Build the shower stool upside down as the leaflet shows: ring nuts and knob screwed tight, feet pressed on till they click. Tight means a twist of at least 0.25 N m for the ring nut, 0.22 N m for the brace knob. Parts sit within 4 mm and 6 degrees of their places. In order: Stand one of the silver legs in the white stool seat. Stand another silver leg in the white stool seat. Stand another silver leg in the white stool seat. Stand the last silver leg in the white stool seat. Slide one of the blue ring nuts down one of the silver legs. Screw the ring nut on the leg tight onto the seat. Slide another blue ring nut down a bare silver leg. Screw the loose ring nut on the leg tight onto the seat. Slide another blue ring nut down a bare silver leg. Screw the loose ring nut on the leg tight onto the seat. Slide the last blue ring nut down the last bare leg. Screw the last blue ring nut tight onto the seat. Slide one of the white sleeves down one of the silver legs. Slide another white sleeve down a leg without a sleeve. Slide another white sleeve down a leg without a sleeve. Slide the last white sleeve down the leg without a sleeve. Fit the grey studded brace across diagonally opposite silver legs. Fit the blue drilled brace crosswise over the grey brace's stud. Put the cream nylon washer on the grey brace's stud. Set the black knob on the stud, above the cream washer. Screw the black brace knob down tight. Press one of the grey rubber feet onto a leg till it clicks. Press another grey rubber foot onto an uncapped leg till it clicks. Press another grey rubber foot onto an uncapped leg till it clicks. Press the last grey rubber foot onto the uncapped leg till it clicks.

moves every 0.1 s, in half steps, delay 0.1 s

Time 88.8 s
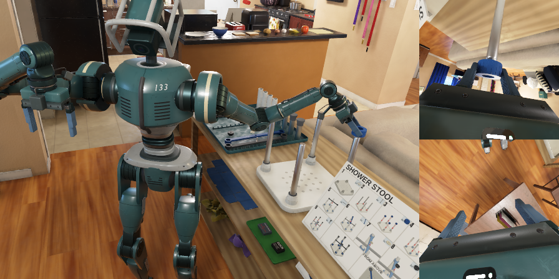C528 R396609452500600499599500484110e338588486 L657643539566571475536500593050e558644562

L501518502
L499530503
L498538501
L500540500
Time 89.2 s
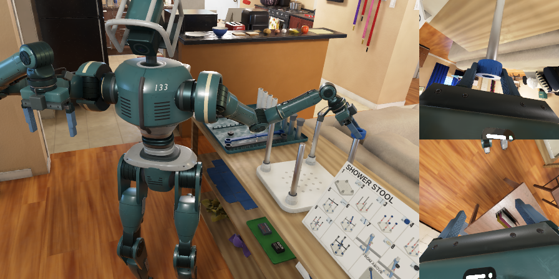C528 R396609452500600499599500484110e338588486 L657646539566571475536500593050e557645561

L500536500
L500522500
hold
hold
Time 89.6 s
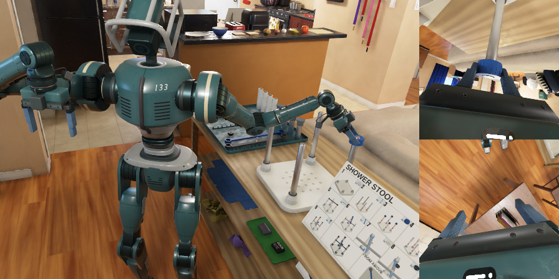C528 R396609452500600499599500484110e338588486 L657653539566571475536500593050e555649561

hold
L500538500
L500578500
L501600502
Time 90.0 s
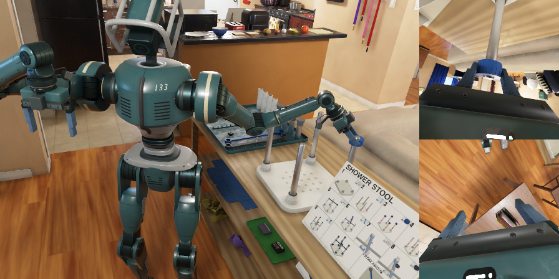C528 R396609452500600499599500484110e338588486 L657655539566571475536500593050e554650560

L500598500
L498598501
L498596501
L500598500
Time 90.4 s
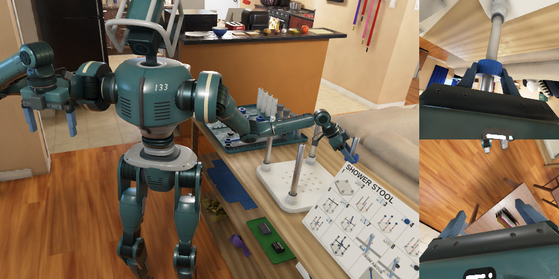C528 R396609452500600499599500484110e338588486 L657676539566571475536500593050e549657557

L500596500e488526472
L500596500e492524471
L500590500
L500558500
